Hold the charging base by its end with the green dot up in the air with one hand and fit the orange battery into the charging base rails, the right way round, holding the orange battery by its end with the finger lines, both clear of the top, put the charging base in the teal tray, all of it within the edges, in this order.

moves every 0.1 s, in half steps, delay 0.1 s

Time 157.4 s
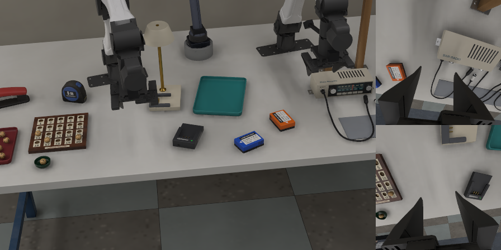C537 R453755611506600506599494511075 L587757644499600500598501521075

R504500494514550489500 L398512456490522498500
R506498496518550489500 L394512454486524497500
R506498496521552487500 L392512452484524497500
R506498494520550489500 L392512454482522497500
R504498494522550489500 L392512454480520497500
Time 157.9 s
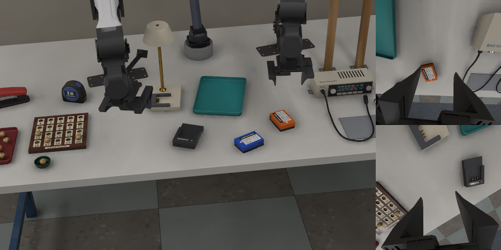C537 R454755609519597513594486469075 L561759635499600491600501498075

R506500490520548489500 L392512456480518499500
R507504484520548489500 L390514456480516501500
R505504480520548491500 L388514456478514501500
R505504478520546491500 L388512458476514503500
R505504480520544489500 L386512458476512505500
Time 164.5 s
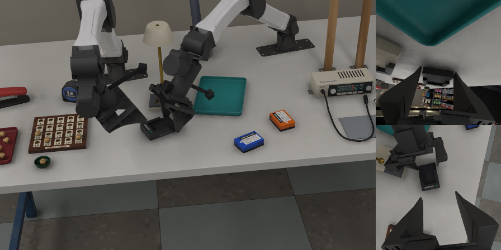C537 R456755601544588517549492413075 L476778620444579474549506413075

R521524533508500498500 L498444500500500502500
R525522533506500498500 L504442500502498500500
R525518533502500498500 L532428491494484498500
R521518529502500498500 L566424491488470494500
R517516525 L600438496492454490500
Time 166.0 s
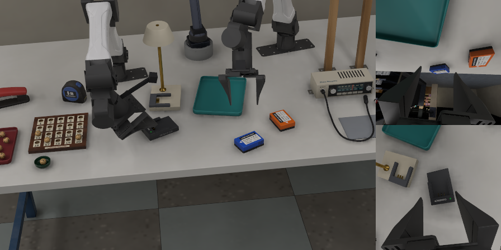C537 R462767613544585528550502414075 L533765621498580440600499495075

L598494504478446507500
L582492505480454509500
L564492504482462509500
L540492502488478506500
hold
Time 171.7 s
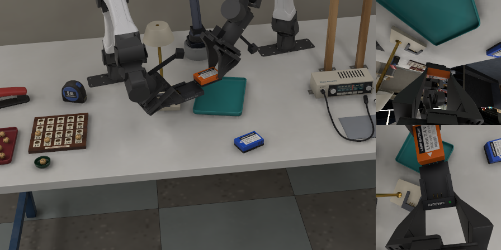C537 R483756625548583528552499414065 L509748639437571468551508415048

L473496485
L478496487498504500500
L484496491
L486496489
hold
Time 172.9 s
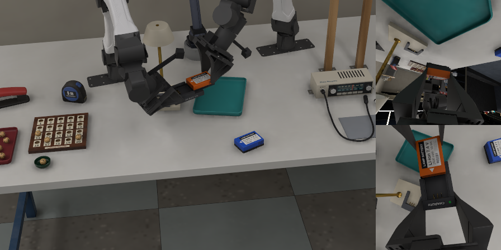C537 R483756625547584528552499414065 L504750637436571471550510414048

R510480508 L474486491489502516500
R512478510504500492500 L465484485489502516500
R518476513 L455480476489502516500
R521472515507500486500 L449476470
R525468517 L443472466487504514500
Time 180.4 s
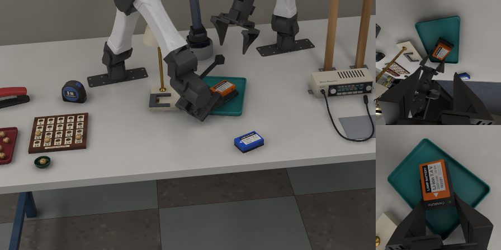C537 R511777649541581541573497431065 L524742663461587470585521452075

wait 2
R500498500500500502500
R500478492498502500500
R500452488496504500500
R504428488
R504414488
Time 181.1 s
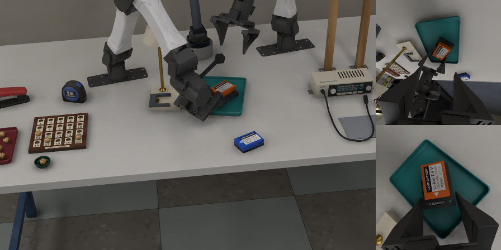C537 R511774649541581541572499431075 L524742663461587470585521452075

R502412490
R500422494
R498442496
R496464498
hold
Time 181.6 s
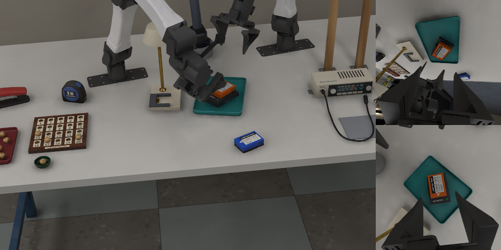C537 R511758647542582540572497430075 L524742663461587470585521452075

R498484496
hold
hold
hold
hold
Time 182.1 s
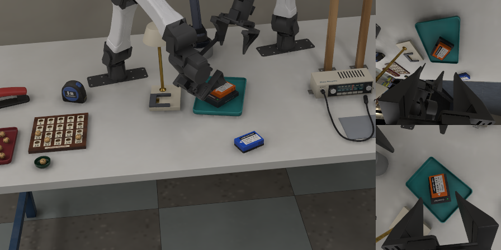C537 R511757648542582540572498430075 L524742663461587470585521452075

hold
hold
hold
hold
hold
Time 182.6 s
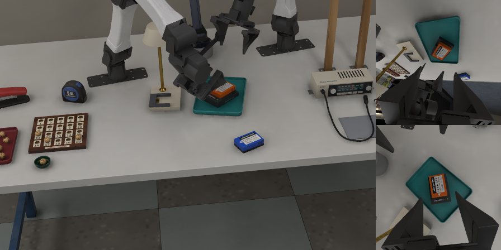C537 R511757648542582540572497430075 L524742663461587470585521452075

done
